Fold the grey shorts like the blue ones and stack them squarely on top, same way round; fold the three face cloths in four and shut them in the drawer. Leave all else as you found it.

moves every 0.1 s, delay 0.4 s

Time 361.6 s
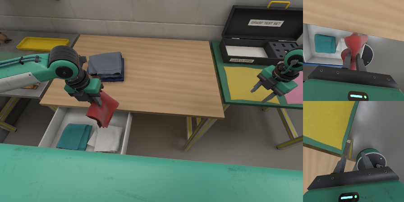C558 R620632338500600500543500410050e662559257 L447625324510600499599490492016e355573289 E505557

L473513482500500498500
L480510486500500498500
L486507490
L493503495
hold
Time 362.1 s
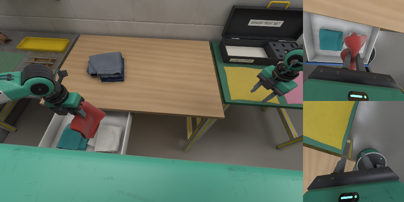C558 R620632338500600500543500410050e662559257 L429633313515599499599485492016e345565266 E505557

hold
hold
L500499499500500499500
hold
hold
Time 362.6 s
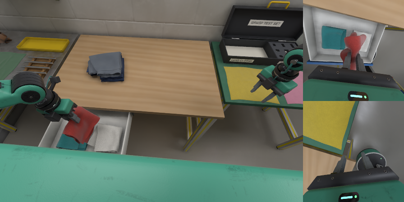C558 R620632339500600500543500410050e662559257 L424636310516599499598484492016e342561257 E505557

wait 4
L504501498500500499500
L510503498500500498500
L516505497500500497500
L520507496499500495500
L521510496499500494500
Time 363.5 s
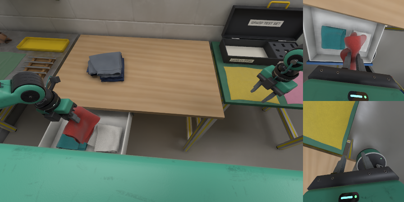C558 R620632338500600500543500410050e662559257 L424636310517599499598483492016e342560257 E505557

L521512496500500494500
L520514497500500494500
L519515497500500493500
L517517497500500493500e504508510
L514519496499500493500
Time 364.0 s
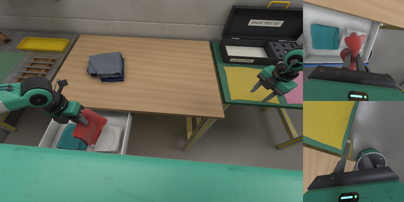C558 R620632338500600500543500410050e662559257 L433639309523597497597476493016e343565261 E505557

L509519497500500494500
L503520498500500495500
L494519499500500496500
L486518500500500496500
L482516501
